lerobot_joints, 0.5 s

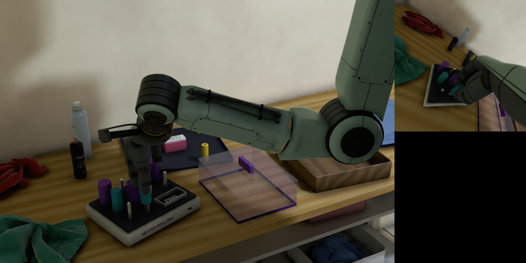R joints -59 3 107 -36 -98 67, 406 314 111, 0 0 -100, 95 -30 0, 13, tips 19 39 148, 31 69 150, 7 73 149, -13 51 67. Torso joints 646. Base. Camera -454 753 691, 75 -50 -44, -57 -82 -3
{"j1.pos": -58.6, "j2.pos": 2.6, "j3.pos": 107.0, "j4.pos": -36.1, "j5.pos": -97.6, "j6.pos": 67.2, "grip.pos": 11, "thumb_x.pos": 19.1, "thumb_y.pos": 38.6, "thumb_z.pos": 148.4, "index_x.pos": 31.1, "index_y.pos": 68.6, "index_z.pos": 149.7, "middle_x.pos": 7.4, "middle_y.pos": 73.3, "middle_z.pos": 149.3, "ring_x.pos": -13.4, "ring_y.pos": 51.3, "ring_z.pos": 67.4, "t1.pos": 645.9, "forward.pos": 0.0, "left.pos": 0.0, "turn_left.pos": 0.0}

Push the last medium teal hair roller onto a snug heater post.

{"j1.pos": -58.5, "j2.pos": 3.8, "j3.pos": 110.6, "j4.pos": -36.4, "j5.pos": -101.4, "j6.pos": 64.2, "grip.pos": 19, "thumb_x.pos": 19.2, "thumb_y.pos": 34.3, "thumb_z.pos": 148.1, "index_x.pos": 31.1, "index_y.pos": 75.6, "index_z.pos": 149.7, "middle_x.pos": 7.4, "middle_y.pos": 77.7, "middle_z.pos": 149.5, "ring_x.pos": -13.4, "ring_y.pos": 50.3, "ring_z.pos": 70.4, "t1.pos": 646.0, "forward.pos": 0.0, "left.pos": 0.0, "turn_left.pos": 0.0}
